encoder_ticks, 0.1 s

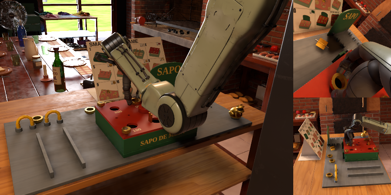R joints -19 19 94 -37 -100 65, 633 72 109, 0 0 -100, 55 -83 0, 37, tips 20 26 148, 31 83 150, 7 82 150, -13 52 68. Torso joints 830. Base. Camera -288 308 522, 88 -27 -39, -28 -96 3
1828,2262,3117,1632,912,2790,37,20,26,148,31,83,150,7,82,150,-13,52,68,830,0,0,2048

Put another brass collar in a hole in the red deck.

1828,2262,3119,1632,909,2788,36,20,25,148,31,83,150,7,82,150,-13,52,68,830,0,0,2048
